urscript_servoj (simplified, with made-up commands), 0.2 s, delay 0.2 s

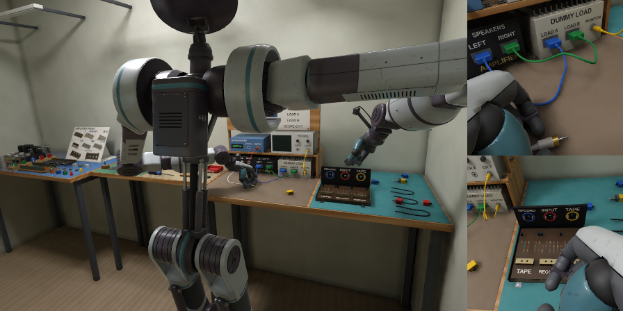R joints 80 104 -90 128 93 -39 45, 415 -412 1046, -16 57 -81, 94 -17 -31, 9, tips 24 38 133, 26 80 135, 9 55 93. L joints 41 44 -56 109 37 -49 54, 604 70 841, -8 -38 -92, -98 19 1, 10, tips 24 -37 133, 26 -79 135, 9 -54 93. Torso joints 553. Base. Camera -735 -451 1383, 88 41 -24, 41 -91 -6
right: servoj([1.3980, 1.8095, -1.5641, 2.2364, 1.6250, -0.6828, 0.7772])
right: rq_move(235)
right: set_thumb([0.024, 0.038, 0.133])
right: set_index([0.026, 0.080, 0.135])
right: set_middle([0.009, 0.055, 0.093])
left: servoj([0.7178, 0.7765, -0.9795, 1.9045, 0.6441, -0.8587, 0.9402])
left: rq_move(234)
left: set_thumb([0.024, -0.037, 0.133])
left: set_index([0.026, -0.079, 0.135])
left: set_middle([0.009, -0.054, 0.093])
set_torso([0.553])
set_base([0.000, 0.000, 0.0000])

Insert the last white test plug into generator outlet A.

right: rq_move(236)
right: set_thumb([0.024, 0.037, 0.133])
right: set_index([0.026, 0.079, 0.135])
left: servoj([0.7167, 0.7755, -0.9797, 1.9022, 0.6417, -0.8571, 0.9402])
left: rq_move(249)
left: set_thumb([0.024, -0.042, 0.133])
left: set_index([0.027, -0.075, 0.135])
set_base([0.000, 0.000, -0.0001])
